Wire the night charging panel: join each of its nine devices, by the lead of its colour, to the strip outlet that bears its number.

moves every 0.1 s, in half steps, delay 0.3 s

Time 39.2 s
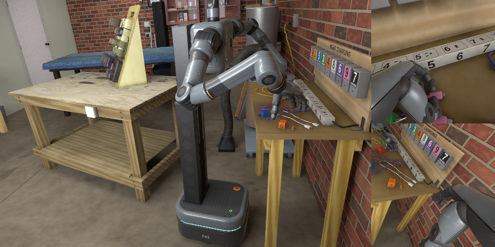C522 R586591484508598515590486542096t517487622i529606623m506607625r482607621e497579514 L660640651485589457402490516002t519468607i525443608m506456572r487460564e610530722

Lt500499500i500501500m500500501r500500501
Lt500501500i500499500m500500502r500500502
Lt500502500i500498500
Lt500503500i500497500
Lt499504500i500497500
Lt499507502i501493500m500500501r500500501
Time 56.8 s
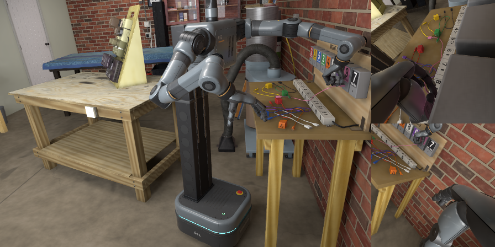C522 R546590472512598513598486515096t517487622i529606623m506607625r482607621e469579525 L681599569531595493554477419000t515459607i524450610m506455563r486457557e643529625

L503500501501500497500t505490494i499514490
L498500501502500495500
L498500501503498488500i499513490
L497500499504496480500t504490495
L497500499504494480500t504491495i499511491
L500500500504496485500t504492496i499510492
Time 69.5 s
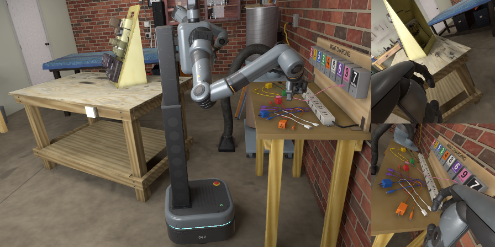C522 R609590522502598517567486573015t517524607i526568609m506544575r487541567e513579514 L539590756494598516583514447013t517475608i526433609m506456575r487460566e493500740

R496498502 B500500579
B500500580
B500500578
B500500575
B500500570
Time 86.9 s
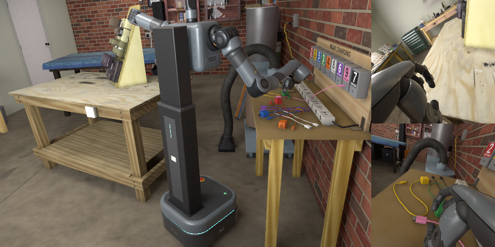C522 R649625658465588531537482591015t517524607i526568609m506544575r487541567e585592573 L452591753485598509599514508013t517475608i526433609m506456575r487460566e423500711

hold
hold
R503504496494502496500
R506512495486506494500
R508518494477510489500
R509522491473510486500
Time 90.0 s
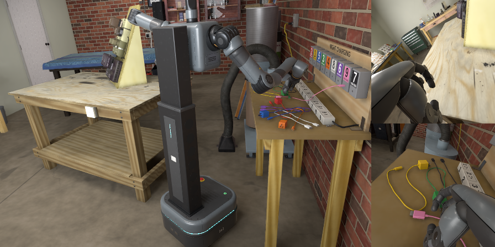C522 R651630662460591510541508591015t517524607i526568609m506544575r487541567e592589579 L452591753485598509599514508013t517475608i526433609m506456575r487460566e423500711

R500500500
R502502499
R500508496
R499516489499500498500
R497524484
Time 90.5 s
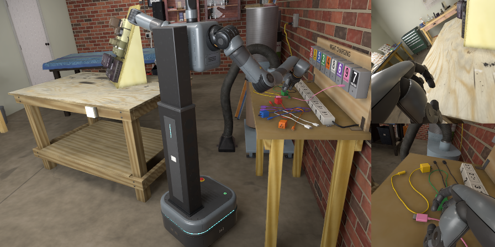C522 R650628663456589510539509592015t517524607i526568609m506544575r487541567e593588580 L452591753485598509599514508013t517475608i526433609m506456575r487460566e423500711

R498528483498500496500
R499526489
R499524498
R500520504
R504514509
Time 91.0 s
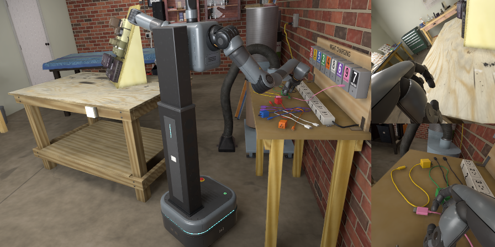C522 R650633660457590510539509591015t517524607i526568609m506544575r487541567e592589578 L452591753485598509599514508013t517475608i526433609m506456575r487460566e423500711

R504508513
R506502517
R507500519
R505498520
R505498520
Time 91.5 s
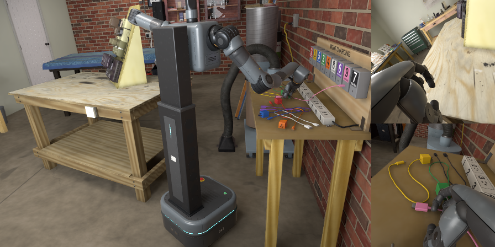C522 R650638661457590509539509591015t517524607i526568609m506544575r487541567e592589580 L452591753485598509599514508013t517475608i526433609m506456575r487460566e423500711

R504500518
R503500516
R500500513
R495500507
R488500499
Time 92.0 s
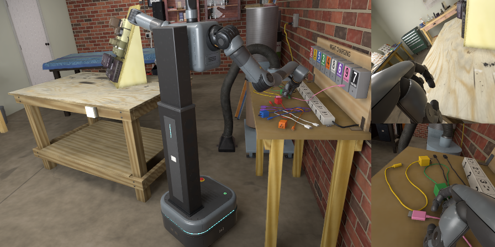C522 R652637666457590509539509591015t517524607i526568609m506544575r487541567e594588585 L452591753485598509599514508013t517475608i526433609m506456575r487460566e423500711

R488498494
R493498495
hold
hold
hold
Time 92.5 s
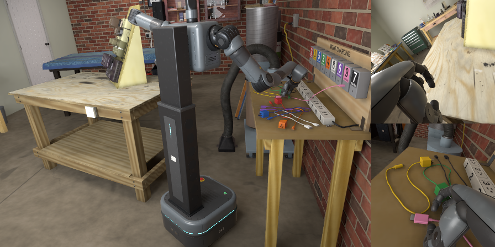C522 R650637667457590509539509591015t517524607i526568609m506544575r487541567e593589584 L452591753485598509599514508013t517475608i526433609m506456575r487460566e423500711

R500504500
R500508500
R498510501
R499512503
R500510500
R502506499
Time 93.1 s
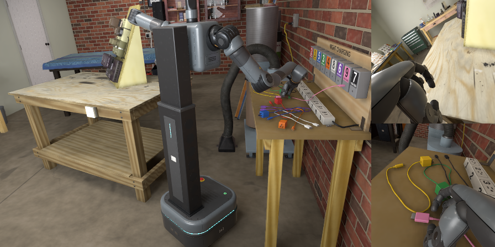C522 R650638667457590509539509591015t517524607i526568609m506544575r487541567e593589585 L452591753485598509599514508013t517475608i526433609m506456575r487460566e423500711

hold
hold
hold
Rt500505500i500495500
R499504498
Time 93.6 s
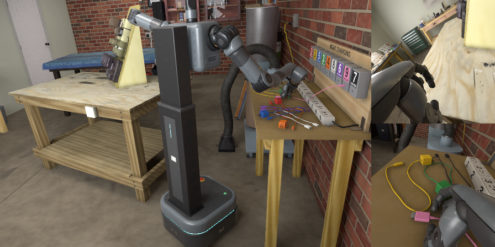C522 R650640667458590509539509591015t517524607i526568609m506544575r487540566e593589585 L452591753485598509599514508013t517475608i526433609m506456575r487460566e423500711

Ri500495500
Ri500495500
Rt500501500i500495500
Rt500502500i500495500
Rt500503500i500495500
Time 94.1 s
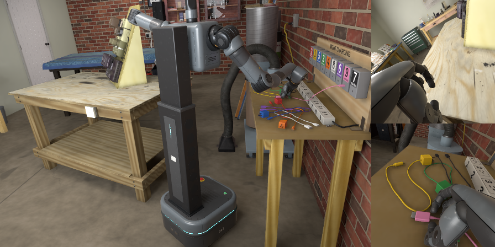C522 R650640668458590509539509591008t517529607i525563609m506544575r487540566e593589585 L452591753485598509599514508013t517475608i526433609m506456575r487460566e423500711

Rt500503500i500495500
Rt500501500i500498499
Rt501506497i500494496m500500498r500500498
Rt501510496i499490494m500500497r500500497
Rt501511496m500500497
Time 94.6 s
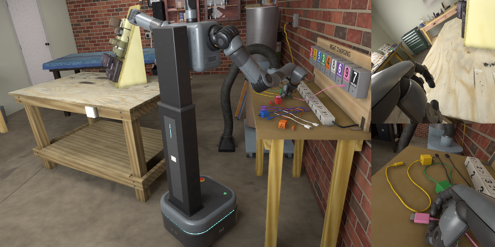C522 R650640667458590509539509591003t517530608i525557610m506544575r487540566e593589585 L452591753485598509599514508013t517475608i526433609m506456575r487460566e423500711

Ri500494497m500500497r500500497
Rm500500497r500500497
Rt501507497i500493497m500500497
Rt501507497m500500497r500500497
Rm500500497
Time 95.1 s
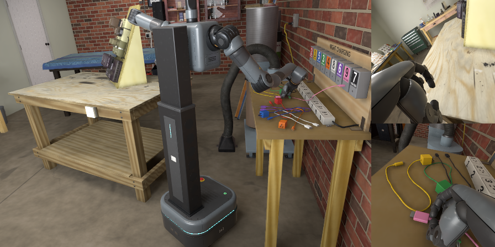C522 R650640667457590509539509591000t518535606i524552607m506544571r487540563e593589585 L452591753485598509599514508013t517475608i526433609m506456575r487460566e423500711

hold
Rt501508496i499492496m500500497r500501497
hold
hold
Rt501509496m500501498r500501499
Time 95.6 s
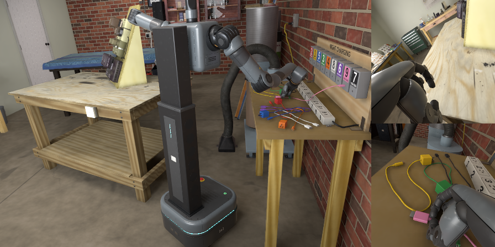C522 R650640667457590510539509591000t517536607i524552608m506544567r487541559e593589585 L452591753485598509599514508013t517475608i526433609m506456575r487460566e423500711

hold
R499502498t501511495i499490494
R499498498t502512495r500501500
R500490500t502512494i499489493
R500480500t502511495i499490494
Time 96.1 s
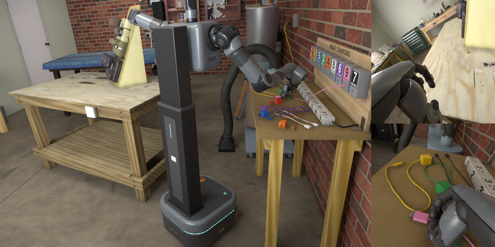C522 R650640667457590510539509591000t517535607i524551608m506545563r486542557e593589585 L452591753485598509599514508013t517475608i526433609m506456575r487460566e423500711

R500466500t501505498i500496498
R500454500t501505498i499495497
R500444500t502507497i500493496
R500436500t502509497i499492496
R500446500t502510495i499491494
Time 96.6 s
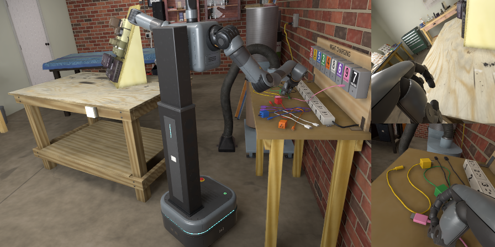C522 R650634667457590509539509591000t517539606i524549607m506545563r486543557e593589584 L452591753485598509599514508013t517475608i526433609m506456575r487460566e423500711

R501474502t502511495
hold
R500500500t502505498i500496497m500501498r500501498
Rt501499500i500501500
Ri500502500m500500501r500499500
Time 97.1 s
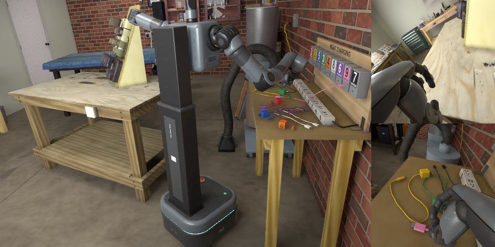C522 R650623667457590509539509591000t516540606i524548608m506545563r486543557e595587582 L452591753485598509599514508013t517475608i526433609m506456575r487460566e423500711

R499502498t501497501i501504501m500499503r500499502
R498504496t500491502i501511501m500499505r500497506
R496508495t500486502i501517501m500498508r500499506
R492510493501500502500t500487501i501516501m500500507r500497507
R489512490t501492499m500500506r500500506
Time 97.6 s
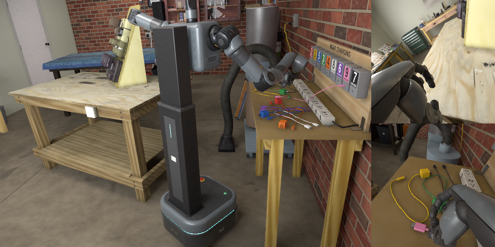C522 R650623667457590509539509591000t516538607i524552608m506545564r486543557e595587582 L452591753485598509599514508013t517475608i526433609m506456575r487460566e423500711

R490514489i500503500m500500505r500499505
R490514489
R490514489501500502500t500501500r500500501
R492510493
R496506495
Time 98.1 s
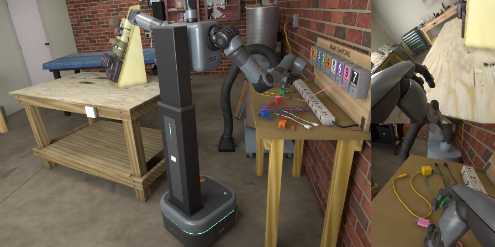C522 R647626665457590510539509591016t517524607i526569609m506544574r487540567e592589580 L452591753485598509599514508013t517475608i526433609m506456575r487460566e423500711

R496504497
hold
hold
R504508505498506501500
R509520509500514500500
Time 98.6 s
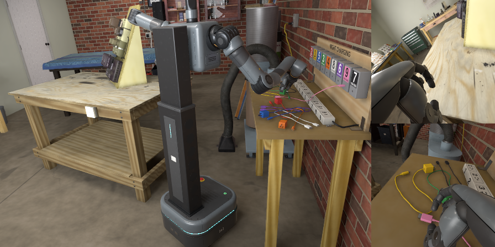C522 R646628663456589510539509592015t517525607i526568609m506543575r487540567e591589579 L452591753485598509599514508013t517475608i526433609m506456575r487460566e423500711

R512530512500520500500
R512536512500522500500
R511532508500516500500
R504528505500508500500
R502520504
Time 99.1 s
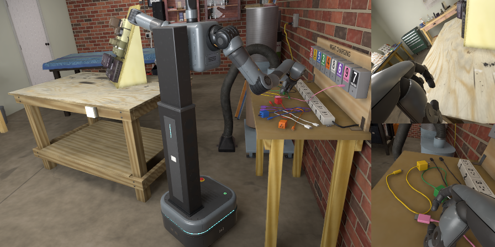C522 R648634666457589515551510585015t517525607i526568609m506543575r487540567e589591580 L452591753485598509599514508013t517475608i526433609m506456575r487460566e423500711

R498516501
R496510502
R490506503
R487502504
R485500505
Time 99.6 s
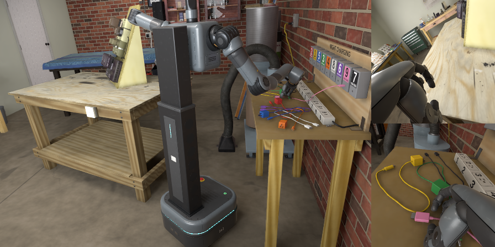C522 R649639667458589517554510584015t517525607i526568609m506543575r487540567e588592582 L452591753485598509599514508013t517475608i526433609m506456575r487460566e423500711

R488500503
R490502503
hold
hold
hold
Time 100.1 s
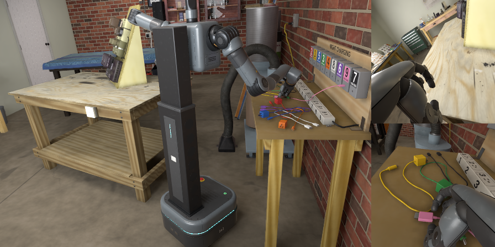C522 R646639668458589517554510584015t517525607i526568609m506543575r487540567e586593581 L452591753485598509599514508013t517475608i526433609m506456575r487460566e423500711

R498498501499500498500
R496496502498500496500
R494496501499500494500
R492494502498498492500
R493496503498498492500
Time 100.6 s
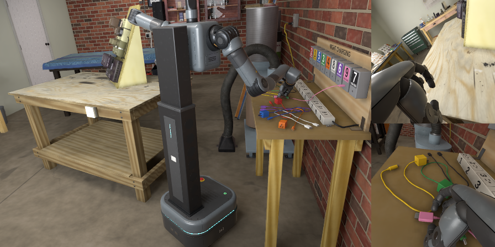C522 R645639668459590516554510584015t517525607i526568609m506543575r487540567e586593581 L452591753485598509599514508013t517475608i526433609m506456575r487460566e423500711

R495498503
R496498502499500498500
hold
hold
hold
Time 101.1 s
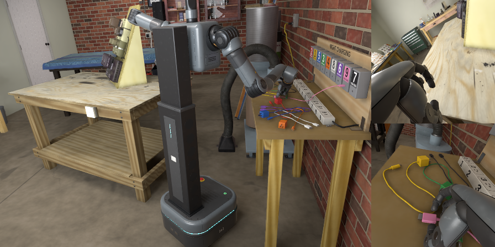C522 R643638669464592515554508584015t517525607i526568609m506543575r487540567e584594579 L452591753485598509599514508013t517475608i526433609m506456575r487460566e423500711

hold
hold
hold
R504500498
R507500497
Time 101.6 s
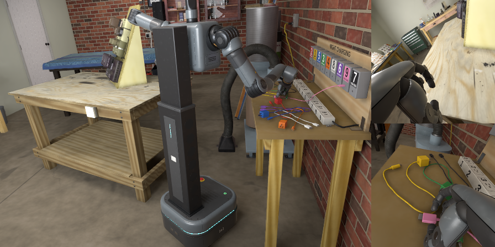C522 R644638669464592515554508584015t517525607i526568609m506543575r487540567e584594579 L452591753485598509599514508013t517475608i526433609m506456575r487460566e423500711

R512500497
R513502496
R512502497
R509504496
R504506498
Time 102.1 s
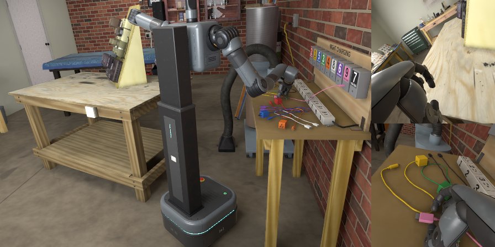C522 R646639668464592515554508584015t517525607i526568609m506543575r487540567e585593580 L452591753485598509599514508013t517475608i526433609m506456575r487460566e423500711

R498506501
R492502502
R488500503
R487500504
R488500503
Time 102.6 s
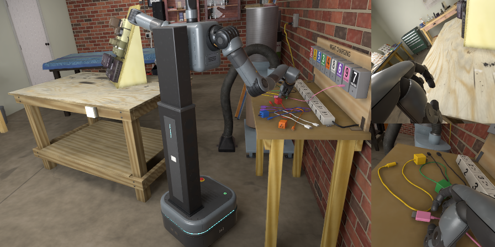C522 R647640668464592515554508584015t517525607i526568609m506543575r487540567e586593580 L452591753485598509599514508013t517475608i526433609m506456575r487460566e423500711

R490500503
R492500502
hold
R500500500
hold
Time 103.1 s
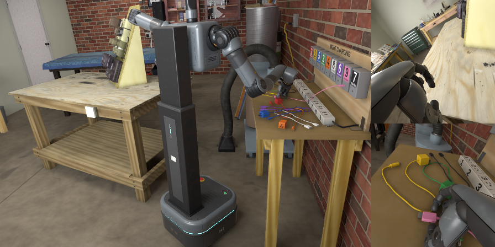C522 R643640668464592515554508584015t517525607i526568609m506543575r487540567e584594579 L452591753485598509599514508013t517475608i526433609m506456575r487460566e423500711

hold
hold
R502502499t500501500i500498500
R502504499t500504500i499495500
R502504499
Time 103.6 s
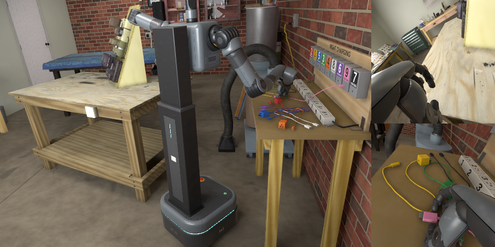C522 R643640668464592515554508584014t517525607i526568609m506543575r487540567e584594579 L452591753485598509599514508013t517475608i526433609m506456575r487460566e423500711

Rt500504500i499495500
Ri499495500
Ri499495500
Rt500502500i499495500
Rt500502500i499495500
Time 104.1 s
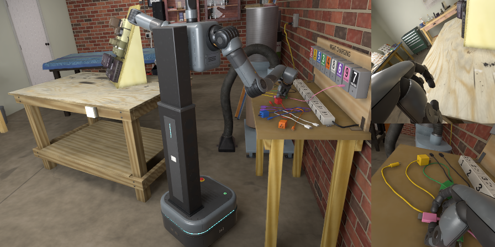C522 R644640669464592515554507584008t517529608i525564609m506543575r487540567e584594580 L452591753485598509599514508013t517475608i526433609m506456575r487460566e423500711

Rt500500499i500498499
Rt501503498i500495497m500500498r500500498
Rt501506497i499493496m500500497r500500497
R499504498t501507498i499492497
Rt501508497i499491496m500500497r500500497
R499500498t502512495i499489494m500500497r500500497
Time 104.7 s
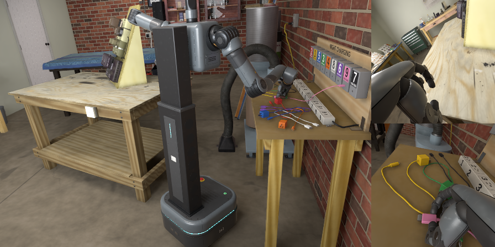C522 R644640669464592515554507584005t517530607i525560609m506544574r487540566e584594580 L452591753485598509599514508013t517475608i526433609m506456575r487460566e423500711

R499498498i499488493m500500497
R499492498m500500497r500500497
R499484498t502512495m500500497
R498480496m500500497r500500497
R497482495
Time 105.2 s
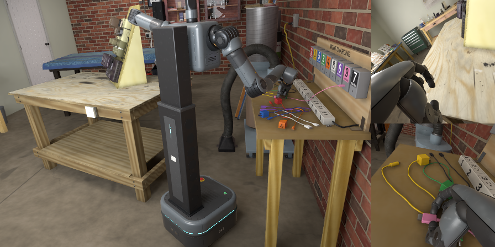C522 R644640668464592515554508584004t517530607i525559609m506544570r487540562e584594579 L452591753485598509599514508013t517475608i526433609m506456575r487460566e423500711

R499486494m500500497r500501498
R500490496
hold
Rm500501499r500501499
hold
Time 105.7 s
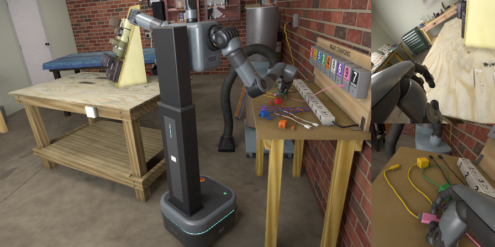C522 R643635667464592515554508584004t517530607i525559609m506544565r487541558e584593578 L452591753485598509599514508013t517475608i526433609m506456575r487460566e423500711

hold
R499496494
R497492490
R496488482
R494484474
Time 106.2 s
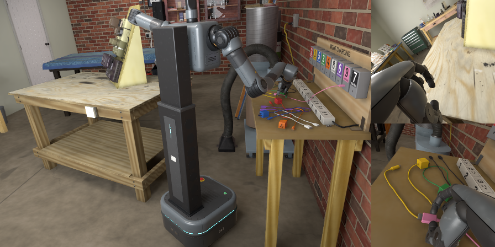C522 R643635667464592515554508584005t517530607i525559609m506545563r487542557e584593578 L452591753485598509599514508013t517475608i526433609m506456575r487460566e423500711

R495482467
R493482463
R493484459
R496488455
R496490455
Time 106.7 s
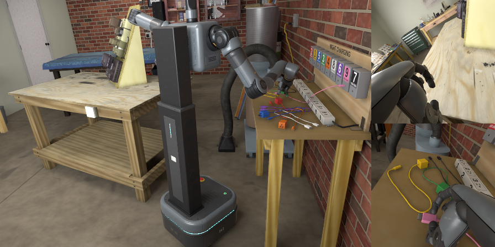C522 R642630659464592515554507584005t517530607i525559609m506545563r487542557e581593571 L452591753485598509599514508013t517475608i526433609m506456575r487460566e423500711

R495490458
R496492469
R498494479
hold
hold
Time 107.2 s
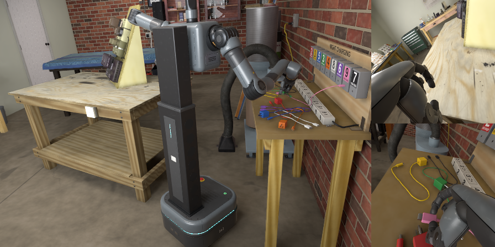C522 R641628649464592515554507584005t517530607i525559609m506545563r487542557e578592564 L452591753485598509599514508013t517475608i526433609m506456575r487460566e423500711

R500500500
hold
hold
hold
hold
hold
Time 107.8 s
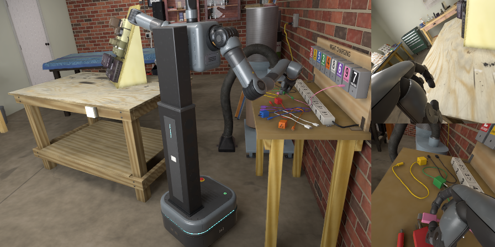C522 R641627647464592515554508584005t517530607i525559609m506545563r487542557e577591563 L452591753485598509599514508013t517475608i526433609m506456575r487460566e423500711

R499496498
R497492495
R493486490
R490480485
R488474479
R485468474
R484464468
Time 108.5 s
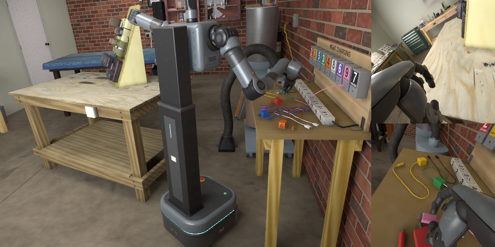C522 R640625646464592515554508584005t517530607i525559609m506545563r487542557e576591561 L452591753485598509599514508013t517475608i526433609m506456575r487460566e423500711

R484464461
R483466455
R485468450e477492476
R487472446
R490476443
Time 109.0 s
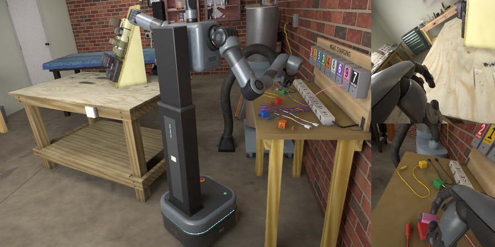C522 R636616637464592515554507584005t517530607i525559609m506545563r487542557e572588553 L452591753485598509599514508013t517475608i526433609m506456575r487460566e423500711

R490478438
R490480438499500503500
R492480442
R493482448
R493486459
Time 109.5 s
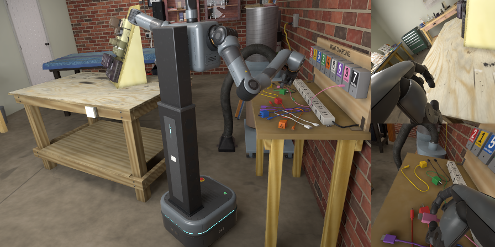C522 R633610623464592515554507584005t517530607i525559609m506545563r487542557e566586547 L452591753485598509599514508013t517475608i526433609m506456575r487460566e423500711

R494490470
R497494479
R499496485
hold
hold
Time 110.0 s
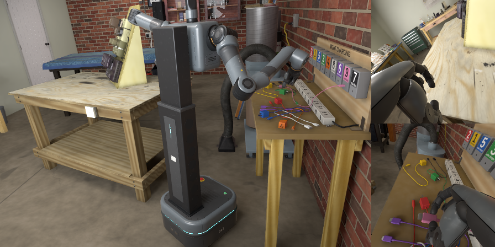C522 R630606610464592515554508584005t517530607i525559609m506545563r487542557e560583542 L452591753485598509599514508013t517475608i526433609m506456575r487460566e423500711

hold
R500498500
hold
hold
hold
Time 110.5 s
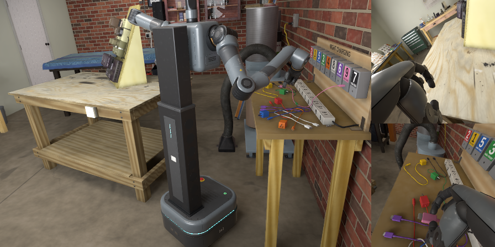C522 R630605608464592514554508584005t517530607i525559609m506545563r487542557e560583542 L452591753485598509599514508013t517475608i526433609m506456575r487460566e423500711

R501500502
R500500504 L503500501 B500500498
B500500496
R500500504 L505500502500502500500 B500500494
R500500504500498500500 L508500503 B500500493
R502500508 L508500503 B500500491
